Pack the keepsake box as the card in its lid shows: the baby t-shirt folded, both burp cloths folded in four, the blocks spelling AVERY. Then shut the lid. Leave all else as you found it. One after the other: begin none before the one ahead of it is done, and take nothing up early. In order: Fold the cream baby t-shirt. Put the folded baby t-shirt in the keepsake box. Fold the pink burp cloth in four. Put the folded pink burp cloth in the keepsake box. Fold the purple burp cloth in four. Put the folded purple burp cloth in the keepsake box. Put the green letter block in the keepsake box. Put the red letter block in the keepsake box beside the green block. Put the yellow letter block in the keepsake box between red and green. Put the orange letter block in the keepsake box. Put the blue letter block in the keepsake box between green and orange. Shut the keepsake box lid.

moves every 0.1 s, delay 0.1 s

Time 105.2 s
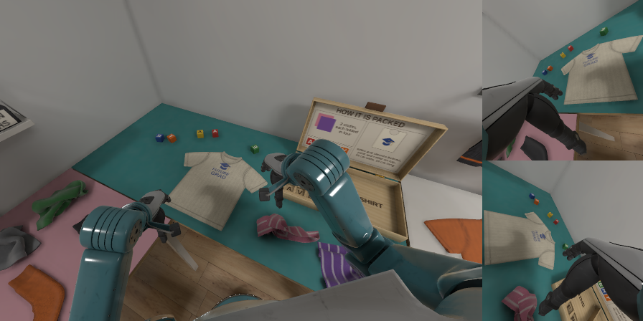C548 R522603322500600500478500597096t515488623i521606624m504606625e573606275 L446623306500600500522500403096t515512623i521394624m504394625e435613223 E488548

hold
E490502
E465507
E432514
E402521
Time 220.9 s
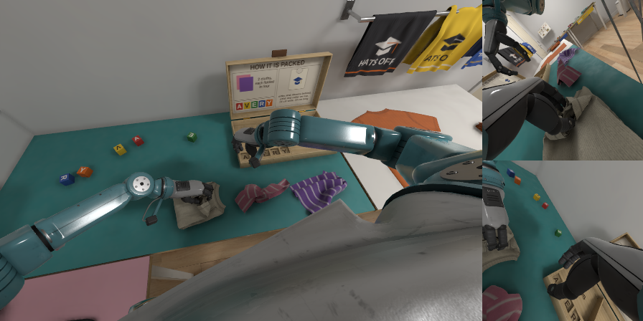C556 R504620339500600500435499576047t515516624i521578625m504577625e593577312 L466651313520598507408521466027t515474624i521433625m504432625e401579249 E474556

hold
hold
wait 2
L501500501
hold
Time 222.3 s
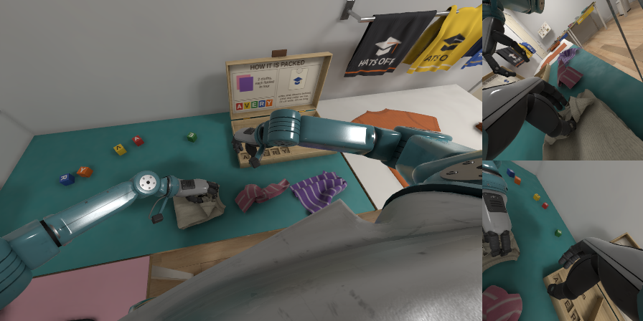C556 R504620339500600500435499576047t515516624i521578625m504577625e593577312 L470651315520598507408521466036t515478624i521428625m504428625e404579251 E474556

L506500502e504500504
L506500502e504500504
L507500502
L507500502
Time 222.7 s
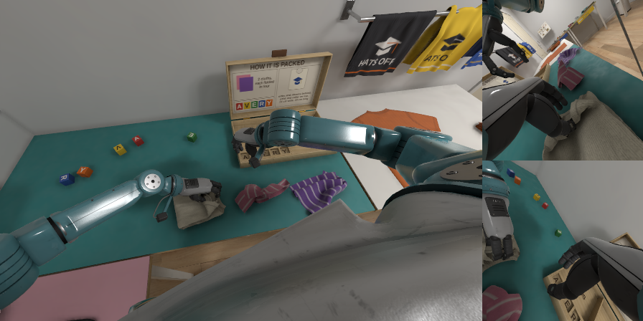C556 R504620339500600500435499576047t515516624i521578625m504577625e593577312 L473652316520598507408521466036t515478624i521428625m504428625e405579253 E474556

L506500503
L506501503
L507500502
L507500502
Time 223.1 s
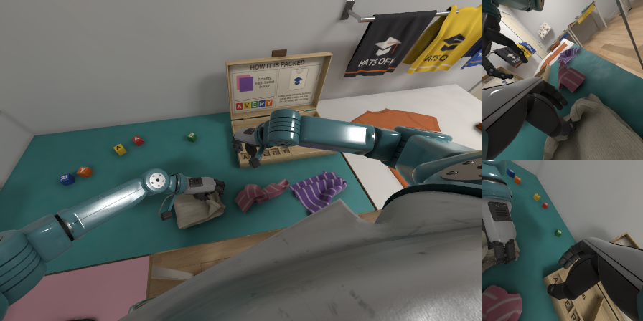C556 R504620339500600500435499576047t515516624i521578625m504577625e593577312 L476652317519598507408521466036t515479624i521428625m504428625e407579254 E474556

L506500503
L506500502
L507500502
hold
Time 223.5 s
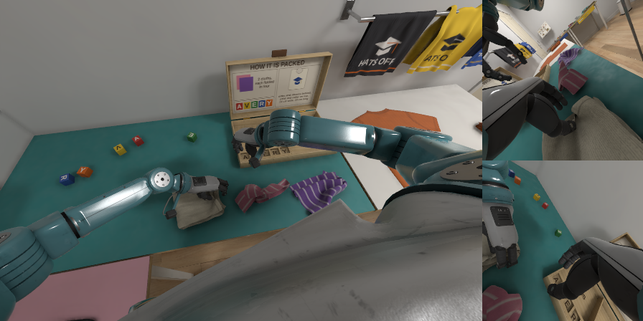C556 R504620339500600500435499576047t515516624i521578625m504577625e593577312 L478652318520598507408521466036t515478624i521428625m504428625e409580256 E474556

hold
hold
L500500500
L503501501
L506501502500501500500
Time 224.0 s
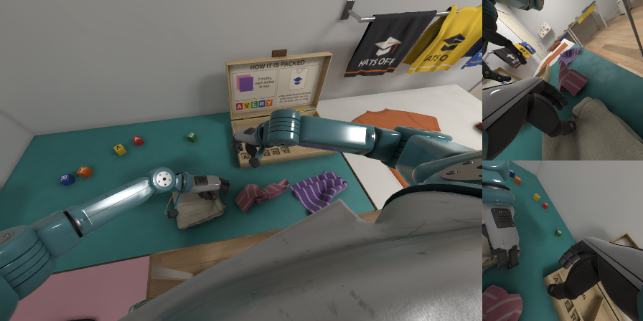C556 R504620339500600500435499576047t515516624i521578625m504577625e593577312 L479652318519598507408521466036t515478624i521428625m504428625e410580256 E474556

L507500503
L507500503
L506500502
L506500502
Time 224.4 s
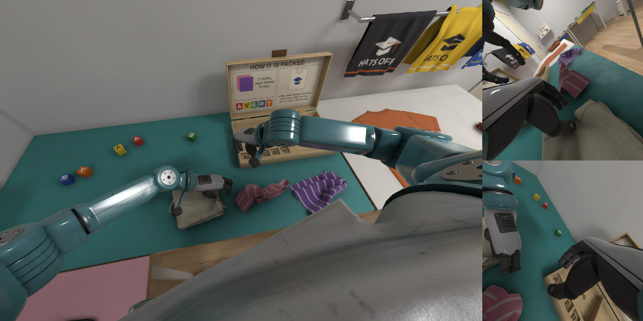C556 R504620339500600500435499576047t515516624i521578625m504577625e593577312 L482652319520598507408521467036t515478624i521428625m504428625e413580258 E474556

L505496502
L504493501500500501500
L502491501
L502491501499500501500e496489507
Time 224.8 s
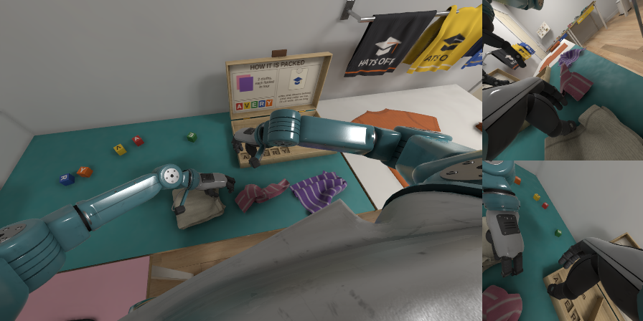C556 R504620339500600500435499576047t515516624i521578625m504577625e593577312 L484650320519598507408520467036t515478624i521428625m504428625e413579259 E474556

L502490501499500502500e497488508
L501489500499499502500e496488506
L495484497499496502500e487482503
L487479495499493503500e479473503
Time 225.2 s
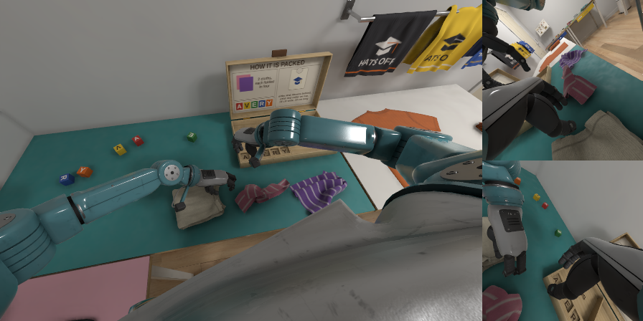C556 R504620339500600500435499576047t515516624i521578625m504577625e593577312 L484646320516599506408517465036t515478624i521428625m504428625e412575262 E474556

L483475494498492503500
L483475494498492503500
L483475494498492504500
L482476493498491503500
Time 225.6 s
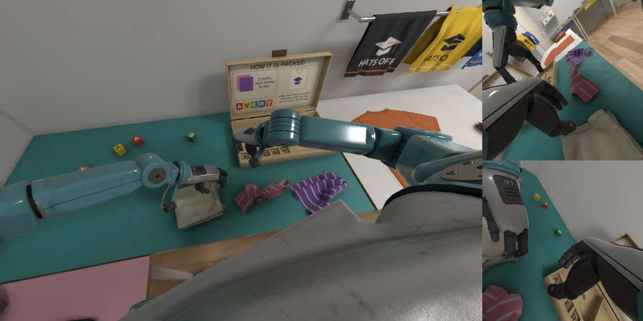C556 R504620339500600500435499576047t515516624i521578625m504577625e593577312 L477635318511599506412512454036t515478624i521428625m504428625e403562262 E474556

L472484491498490502500
L462493489498490502500
L457497489498490501500e473490474
L456497488499490501500e475490473
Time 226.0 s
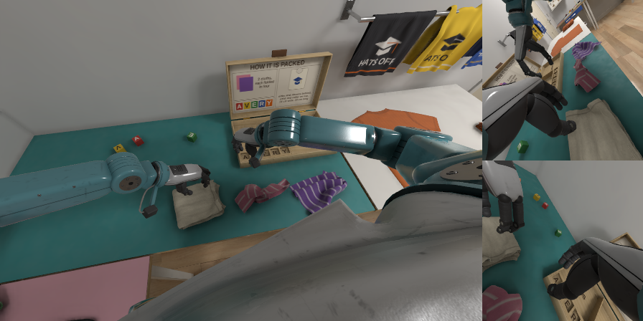C556 R504620339500600500435499576047t515516624i521578625m504577625e593577312 L464629313506600504419508442036t515478624i521428625m504428625e393554257 E474556

L456497488499490501500
L456498488498490501500
L456498488498490501500
L457497489499490501500
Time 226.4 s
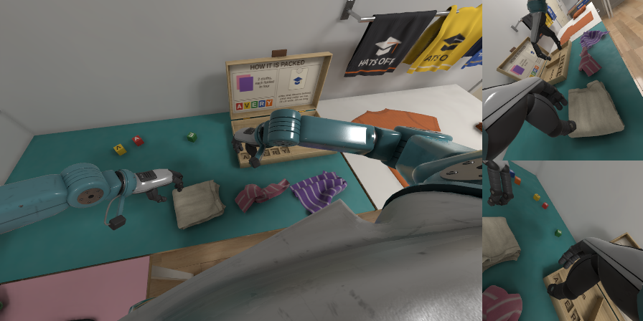C556 R504620339500600500435499576047t515516624i521578625m504577625e593577312 L444628308505600503429506430036t515478624i521428625m504428625e383550244 E474556

L457497489499490501500
L456497489499490501500
L456498488498490501500e489490472
L456498488498490501500e491490474
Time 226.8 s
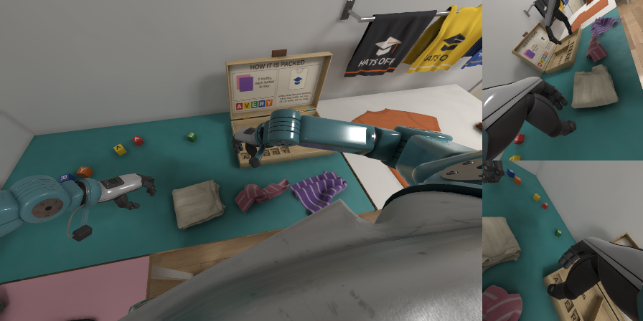C556 R504620339500600500435499576047t515516624i521578625m504577625e593577312 L425627303503600503440504420036t515478624i521428625m504428625e376547230 E474556

L456497489499490502500e493493474
L456497488499490502500e494493473
L456497488499490501500
L459498489499490501500
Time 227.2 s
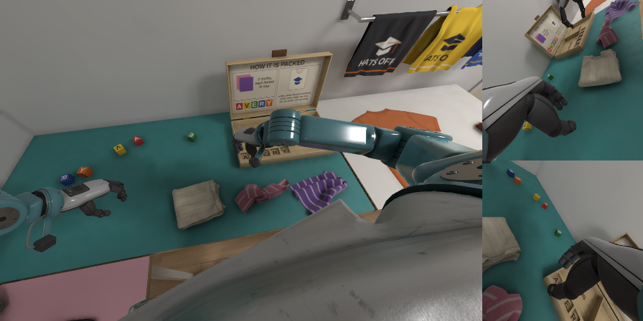C556 R504620339500600500435499576047t515516624i521578625m504577625e593577312 L406625298501600501453502412036t515478624i521428625m504428625e373544218 E474556

L475499494
L491499498
hold
hold
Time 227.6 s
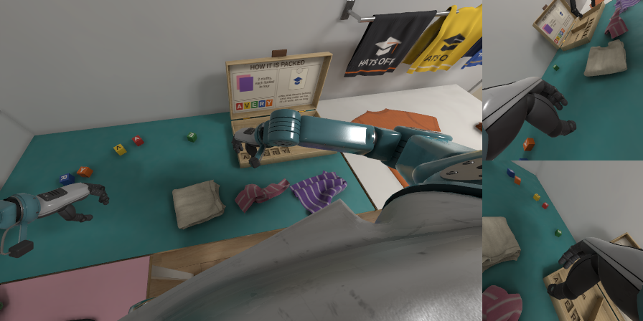C556 R504620339500600500435499576047t515516624i521578625m504577625e593577312 L397625295500600501459501409036t515478624i521428625m504428625e372543212 E474556

R489502495500494500500t500503500i500497500m500497500
R478504490500487500500i500498500m500499500
R473504488500485500500t500509499i500495499m500497499
R474504488500485500500t500501500i500499500m500499500
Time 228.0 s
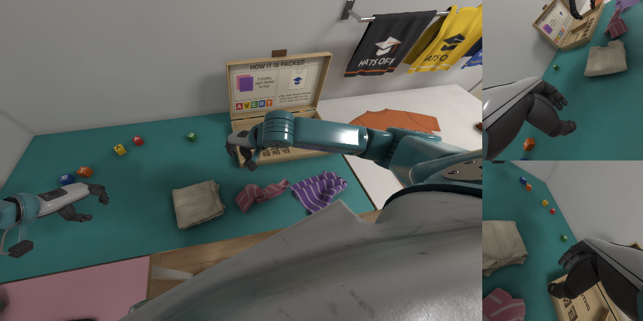C556 R498621336500600500426500567043t515518624i521576625m504576625e590578313 L397625295500600501459501409036t515478624i521428625m504428625e372543212 E474556

R474504488500485500500t500507499i500495499m500497499
R475505488500485500500t500498501i500500501m500499501
R474505488500485500500
R474505488500485500500
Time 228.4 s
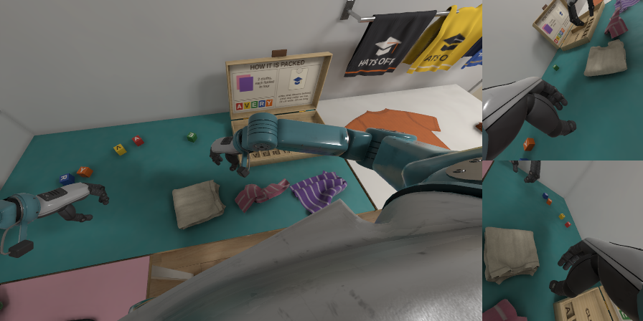C556 R487623331500600500413500549036t515522624i521573625m504574625e582581315 L397625295500600501459501409036t515478624i521428625m504428625e372543212 E474556

R474505488500485500500
R474506487500485500500
R474508486499485500500
R474510487500485500500
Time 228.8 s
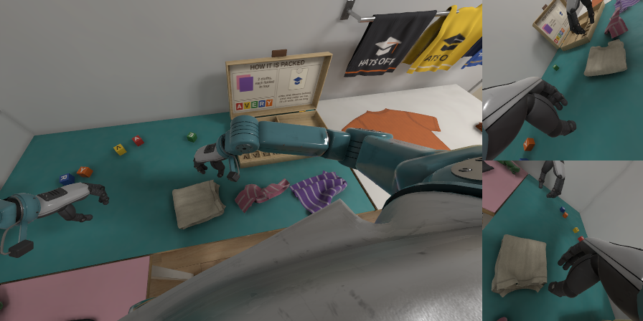C556 R475625325501600500404500528039t515520625i521574626m504574626e572583318 L397625295500600501459501409036t515478624i521428625m504428625e372543212 E474556

R475512486500485499500
R475512485500485499500
R474512485500485499500
R474512486500485499500
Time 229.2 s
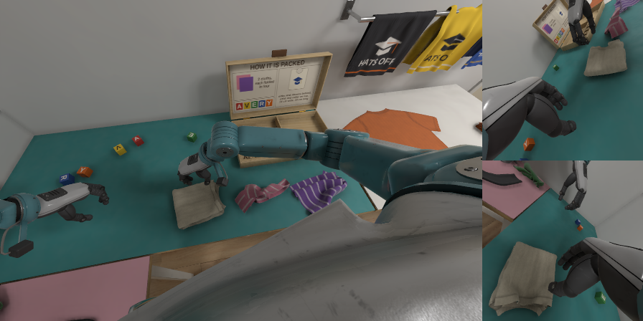C556 R464631319502600500400502505039t515520625i521574626m504574626e561585319 L397625295500600501459501409036t515478624i521428625m504428625e372543212 E474556

R475512485500485498500
R475512485500485499500
R476512486500485499500
R479512488500486499500
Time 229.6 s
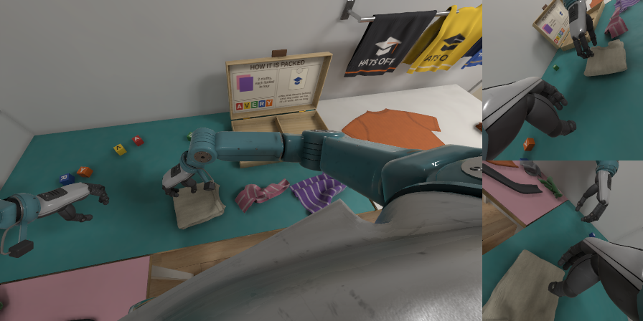C556 R453636313504600501402504483039t515520625i521574626m504574626e548585318 L397625295500600501459501409036t515478624i521428625m504428625e372543212 E474556

R484512492500490499500
R489512494500495499500
R493511496500498499500
R495512498501498499500
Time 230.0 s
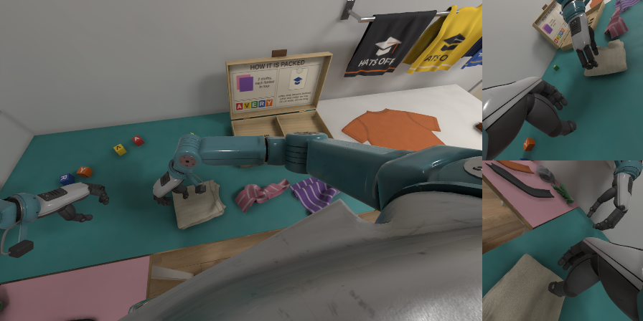C556 R447641309506600502405506470039t515520625i521574626m504574626e538585316 L397625295500600501459501409036t515478624i521428625m504428625e372543212 E474556

R496512498501498499500
R496512498500498499500
R496511498500498499500
R496510499500498499500
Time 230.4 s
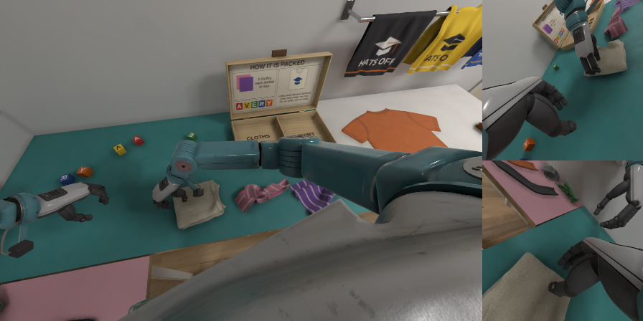C556 R445646308508600502406508467039t515520625i521574626m504574626e534586314 L397625295500600501459501409036t515478624i521428625m504428625e372543212 E474556

R498506499
hold
R500501500
hold
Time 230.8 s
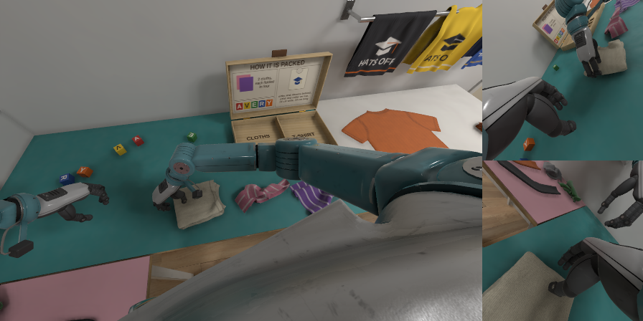C556 R445648308508600503406509466039t515520625i521574626m504574626e532586313 L397625295500600501459501409036t515478624i521428625m504428625e372543212 E474556

R500500500
hold
R500502500
R500505500
R500506500
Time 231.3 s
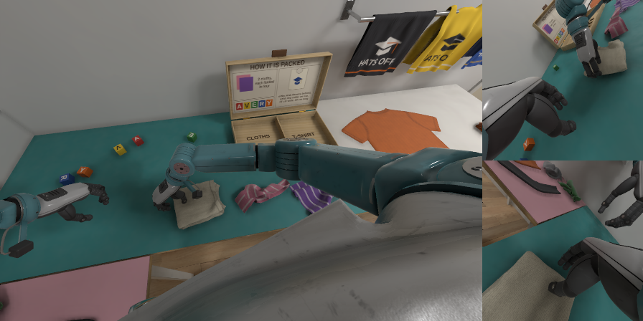C556 R445649308508600503406509466039t515520625i521574626m504574626e532586313 L397625295500600501459501409036t515478624i521428625m504428625e372543212 E474556

R500506500
R500506500
R500506500
R500505500
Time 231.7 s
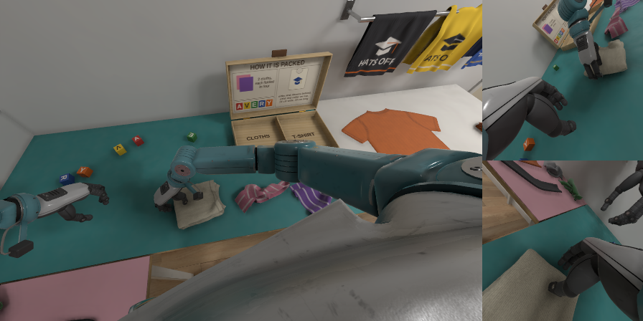C556 R445652308508600503406509466039t515520625i521574626m504574626e532587312 L397625295500600501459501409036t515478624i521428625m504428625e372543212 E474556

R500505500
R500506500
R500506500
R500506500
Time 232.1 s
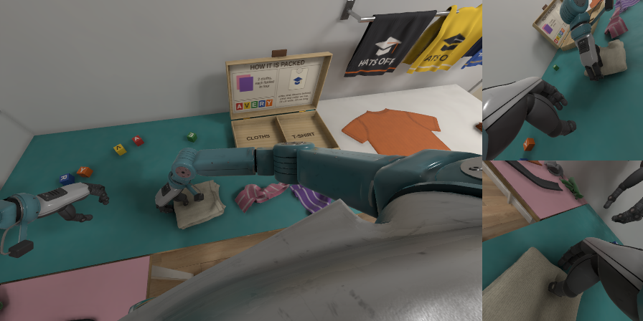C556 R445654308508600503406509466039t515520625i521574626m504574626e531588311 L397625295500600501459501409036t515478624i521428625m504428625e372543212 E474556

R500506500
R500506500
R500506500
R500500500
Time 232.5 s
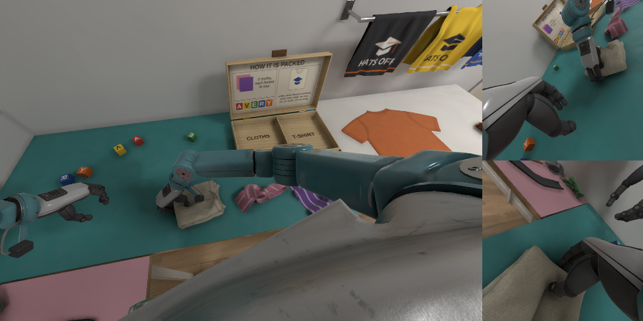C555 R444656308508600503406509466040t515519625i521574626m504574626e531588310 L397625295500600501459501409036t515478624i521428625m504428625e372543212 E474556

R501499500t500500499
hold
hold
hold
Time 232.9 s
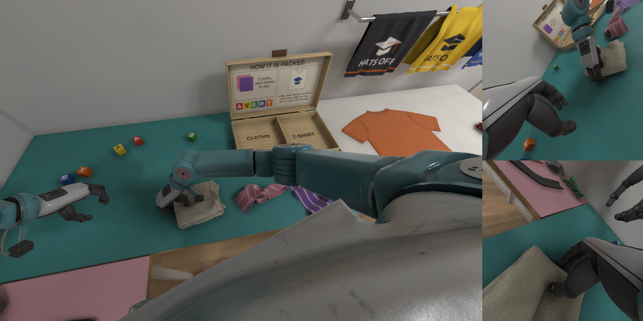C556 R444656308509600503406509466040t515519624i521574626m504574626e531588310 L397625295500600501459501409036t515478624i521428625m504428625e372543212 E474556

Rt500501500
hold
R500501500
R500502500
Rt500500501
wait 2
R501502500t500503500i500498500m500498500
R502502501t500505499i500495499m500497499
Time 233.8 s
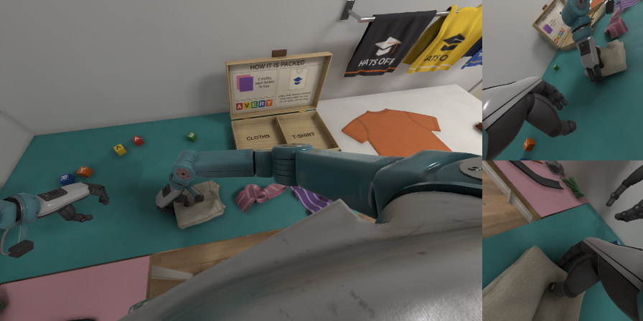C556 R444656308509600503406509466040t515519625i521574626m504574626e531588310 L397625295500600501459501409036t515478624i521428625m504428625e372543212 E474556

R503502501t500503500i500497500m500497500
R503502501t500503500i500497500m500499500
R503502501t501510498i500494499m500497499
R503501501t501518496i500488497m500494498
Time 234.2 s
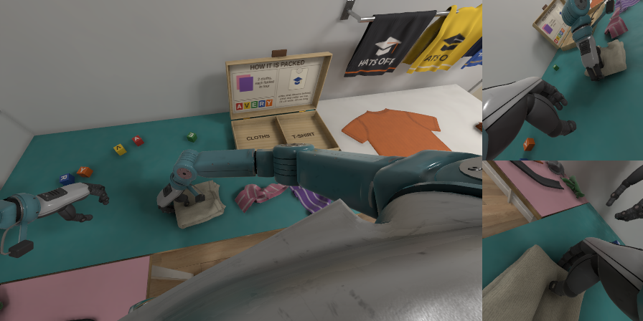C556 R445656308509600503406509466033t515522624i521570626m504571625e531589311 L397625295500600501459501409036t515478624i521428625m504428625e372543212 E474556

R503502501t502521494i500487496m500492497
R503502501i500490497
R503501501t501510497i500494498m500495499
R503501500i500495499m500496500
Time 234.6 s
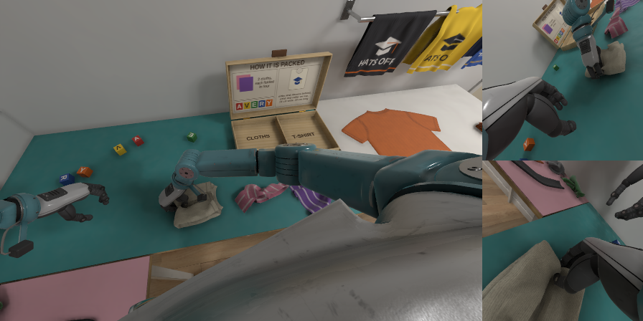C556 R447656309509600503406509466007t516539620i521559622m504564623e533589311 L397625295500600501459501409036t515478624i521428625m504428625e372543212 E474556

R503501501t500507498i500495499m500496500
R503501501t501507498i499494499m500496500
R503502501t501508498i499493499m500496500
R504502501i499492498m500496499
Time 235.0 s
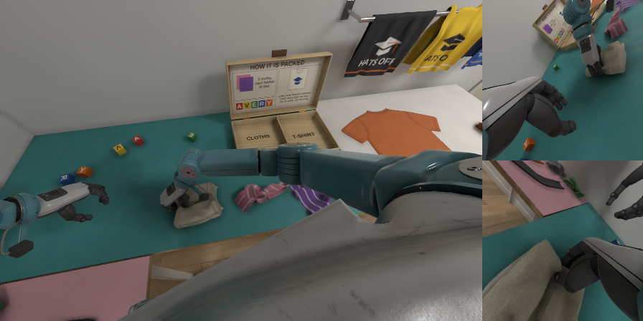C556 R448656309508600503406509466004t516541620i521558623m504562623e534589311 L397625295500600501459501409036t515478624i521428625m504428625e372543212 E474556

R504502502t501510497i500491497m500495499
Ri500491497m500495499
R502502501t501511496
Ri500490497m500495499
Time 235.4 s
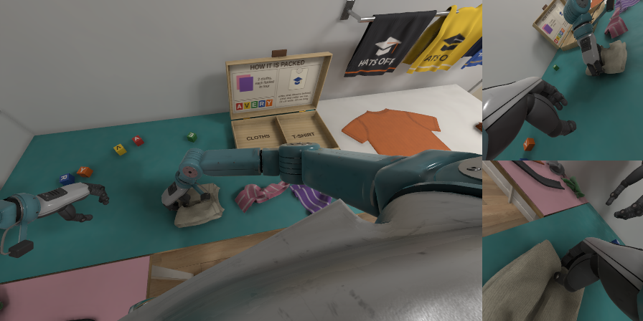C555 R448656310508600502406508466002t516541621i521557624m504559624e535589312 L397625295500600501459501409036t515478624i521428625m504428625e372543212 E474556

hold
Rt501512496
Ri499490496m500495498
Rt501513495
Ri499489496
Rm500495498
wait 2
R502501501
R503497501
R504491502500500501500m501495498
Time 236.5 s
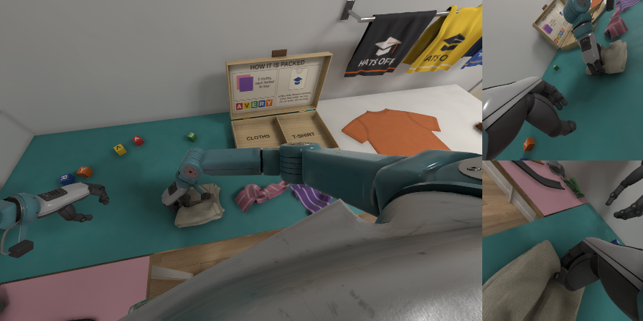C556 R449656310508600502406509466002t517540622i522556624m504558624e535589312 L397625295500600501459501409036t515478624i521428625m504428625e372543212 E474556

R504488502500500502500t501514495
R503486501500499502500
R503486501m500495498
R504486502500500501500
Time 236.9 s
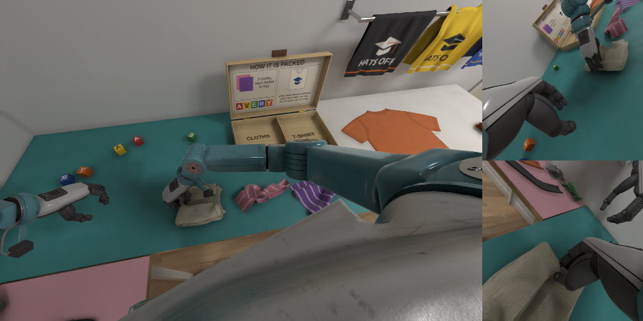C556 R450651310506600503406507465001t517540622i522556624m505558624e539588314 L397625295500600501459501409036t515478624i521428625m504428625e372543212 E474556

R506486502499501502500
R507485503i499488495m500495498
R507485503499501501500
R507485503500501501500
